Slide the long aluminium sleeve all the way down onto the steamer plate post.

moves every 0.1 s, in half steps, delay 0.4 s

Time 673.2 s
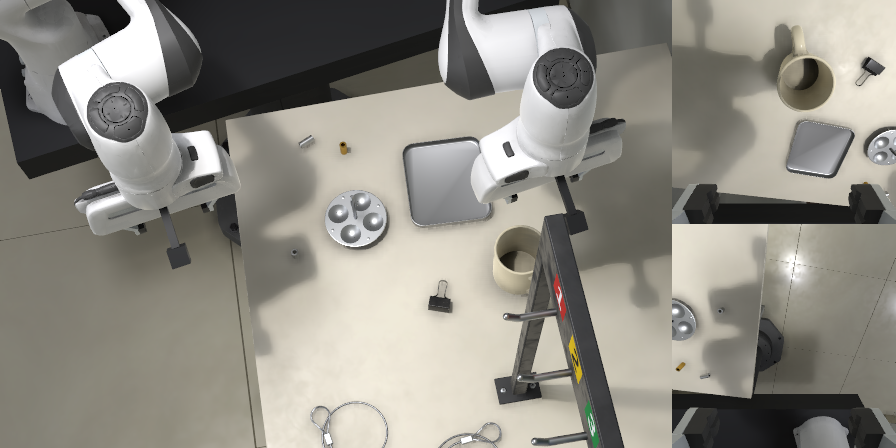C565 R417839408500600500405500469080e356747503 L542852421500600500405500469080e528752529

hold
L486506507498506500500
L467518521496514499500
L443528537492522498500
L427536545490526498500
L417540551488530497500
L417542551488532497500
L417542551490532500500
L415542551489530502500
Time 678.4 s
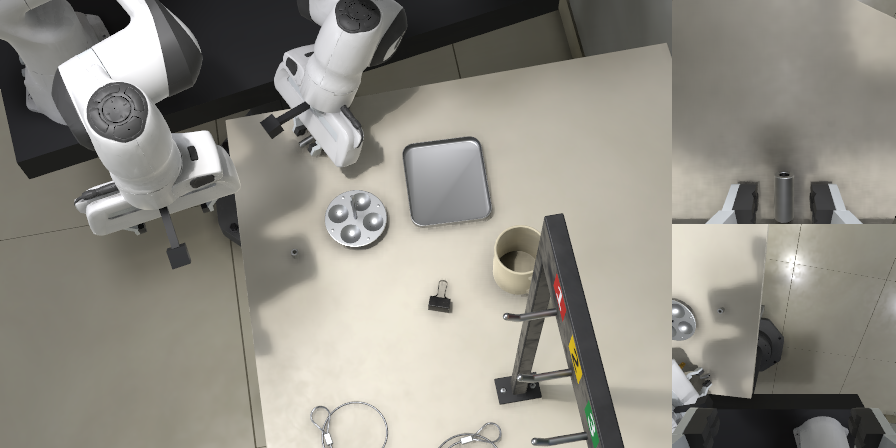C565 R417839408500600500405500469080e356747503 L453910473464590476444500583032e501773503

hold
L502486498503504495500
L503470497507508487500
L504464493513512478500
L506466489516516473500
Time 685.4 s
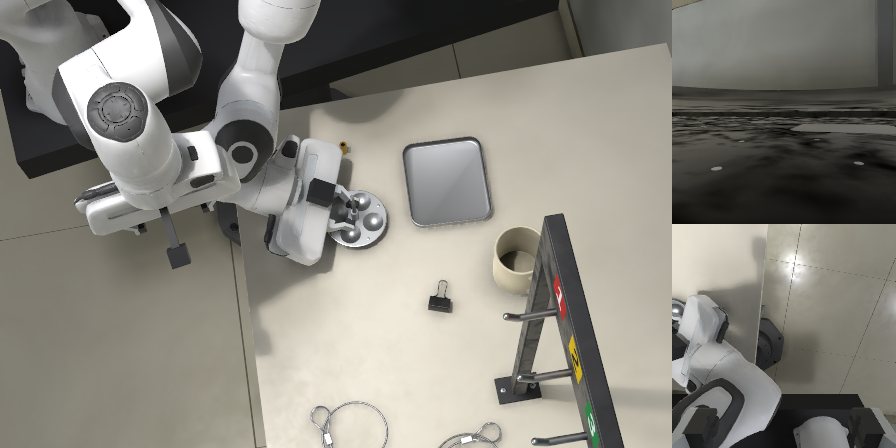C565 R417839408500600500405500469080e356747503 L474905437589543484518500598036e477790504

L446432511
L455432511
L466440507
L476456505
L489480502
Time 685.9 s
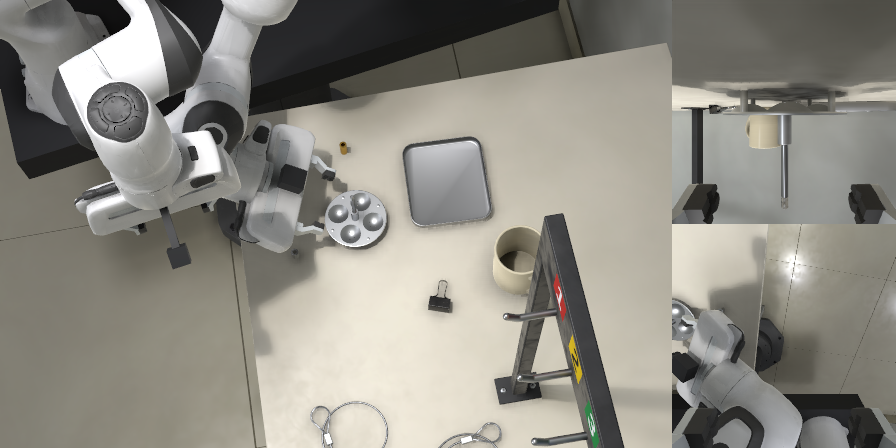C565 R417839408500600500405500469080e356747503 L461892439589543483519500598080e476786508

L498494500
hold
hold
hold
hold
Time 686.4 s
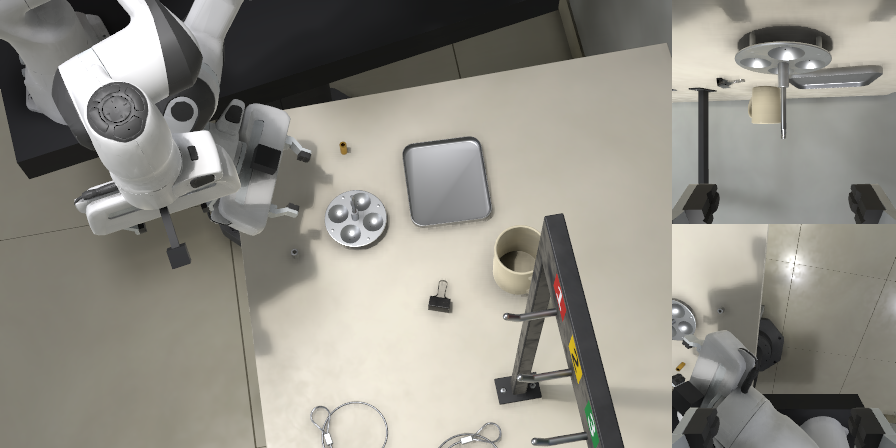C565 R417839408500600500405500469080e356747503 L455883440589543484518500598080e476783511

hold
hold
hold
hold
hold
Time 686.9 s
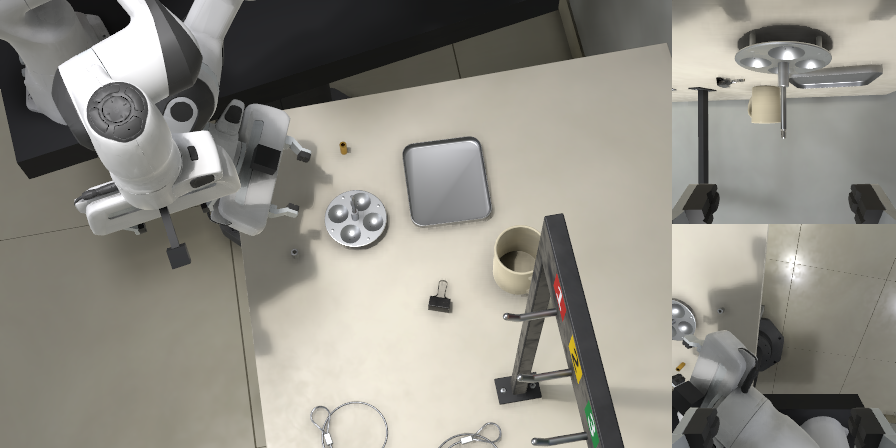C565 R417839408500600500405500469080e356747503 L455882440589543484518500598080e476783511

hold
hold
hold
hold
hold
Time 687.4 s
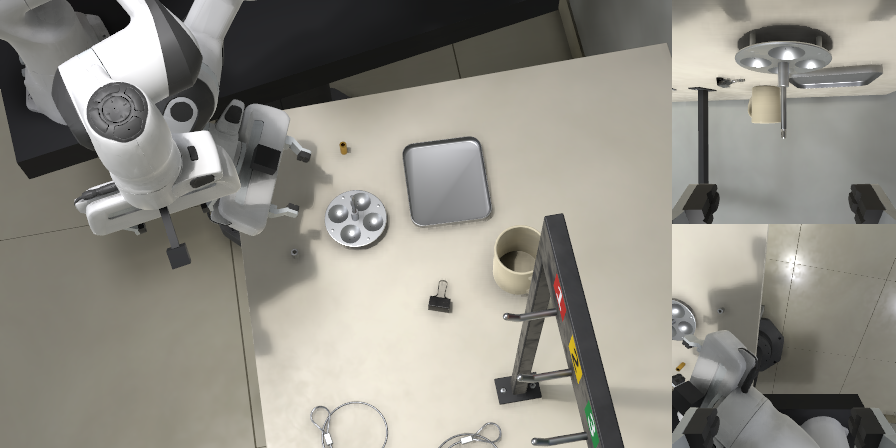C565 R417839408500600500405500469080e356747503 L455882440589543484518500598080e476783511

done
